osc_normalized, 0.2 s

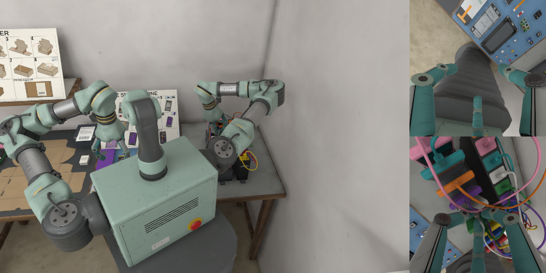R 362 -464 190, -14 -27 -95, -99 -5 16, 11, tips 0 -16 147, 13 8 146, -7 6 143. L 309 24 339, 0 0 -100, 74 -67 0, 81, tips 0 48 146, 42 -24 146, -42 -25 147. Base. Camera -411 144 1002, 62 -43 -66, -55 -83 2

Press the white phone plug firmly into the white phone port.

[0.000, 0.011, 0.049, 0.000, 0.000, 0.000, 0.67, 0.000, -0.012, -0.001, 0.005, 0.007, -0.002, -0.034, 0.014, 0.002, 0.000, 0.000, 0.000, 0.000, 0.000, 0.000, -0.14, 0.000, 0.000, 0.000, 0.000, 0.000, 0.000, 0.000, 0.000, 0.000, 0.000, 0.000, 0.000]
